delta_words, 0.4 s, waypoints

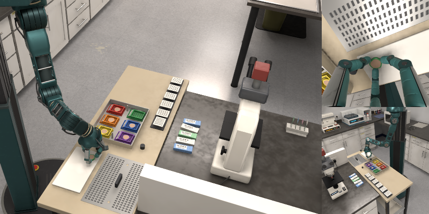R -203 1221 1025, 1 100 0, -94 0 -35, 29, tips 0 -22 152, 20 11 152, -21 12 152. Base. Camera 2136, 5 66 75, 100 -8 0

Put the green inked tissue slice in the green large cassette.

R right 16 up 36 away 25 tipaway 0 close 15t500505499i494497498m506496498 B500500500
